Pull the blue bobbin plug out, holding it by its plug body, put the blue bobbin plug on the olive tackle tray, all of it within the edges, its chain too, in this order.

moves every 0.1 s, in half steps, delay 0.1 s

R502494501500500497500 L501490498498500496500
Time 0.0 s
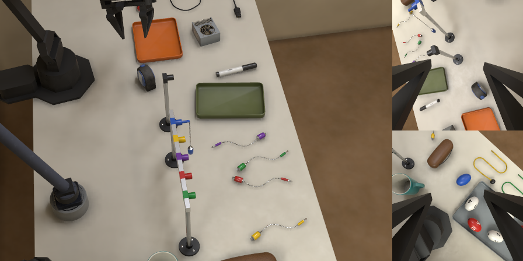C553 R505812380541587528575485436066 L459814564516587453412534532066

L504490493500502494500
L507488482502508491495
L517488462508518488500
L530486437514528480490
L544482411519538472500
L555482389523546464495
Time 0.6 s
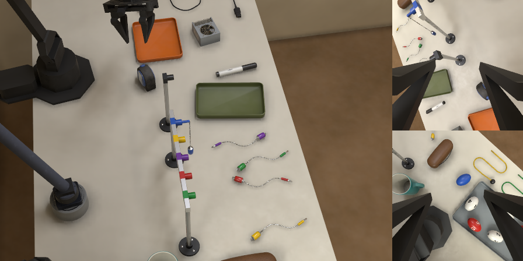C553 R506812380542586529575485436066 L461815559516588456416536541055

L563484377527550460500
L567486373528552458494
L568488371529550457500
L569490373528548455496
L572496375528546455500
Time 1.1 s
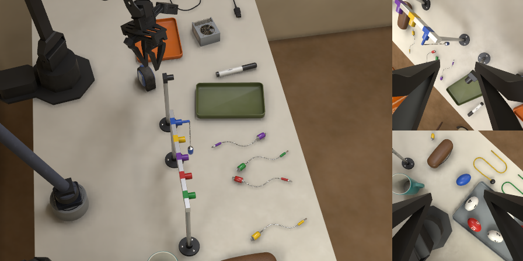C553 R506812380541587528575485436066 L473815536524591467445541573041

L573502381528542455497
L567510397525538458500
L557514415521532466500
L542512439518524473500
L531508461511516481500
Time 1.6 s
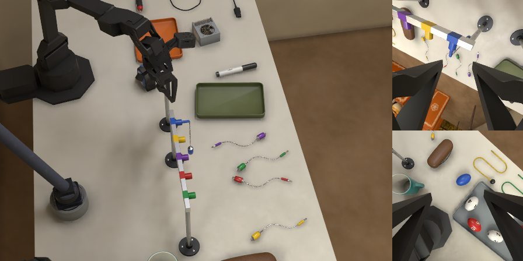C553 R506812380541587528575485436066 L486821515538589476477534591037

L519498477506510487500
hold
hold
hold
L504478493497502492497
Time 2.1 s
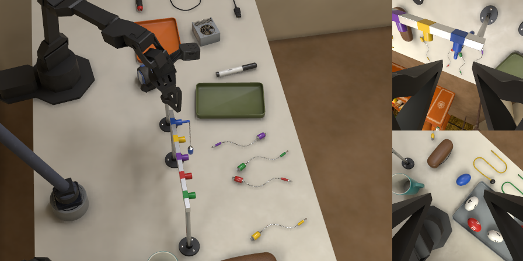C553 R506812380541587528575485436066 L488824512540589479483530594037

L505484494
L511494493497504492496
L518512494497508492500
L524530497499510492497
L531542498499510492500
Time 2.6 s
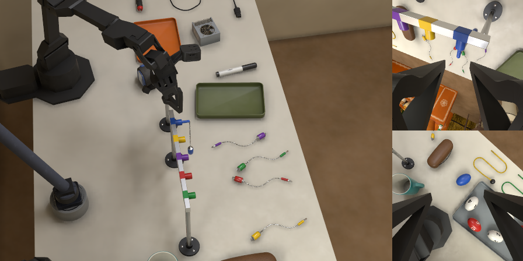C553 R506812380541587528575485436066 L490826511543587477487531594028

L533546502501508490500
L530542499499506492500
L523532498499506492497
L517520499
L511510499
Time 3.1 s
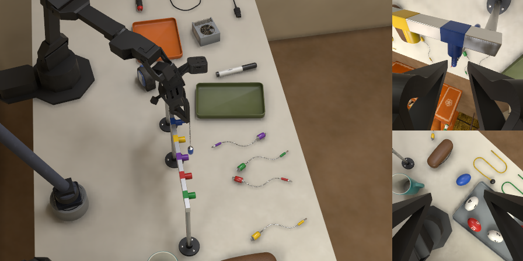C553 R506812380541587528575485436066 L495836510545586476493531595025

hold
L506496502
L506492502
L506492502498500496500
hold
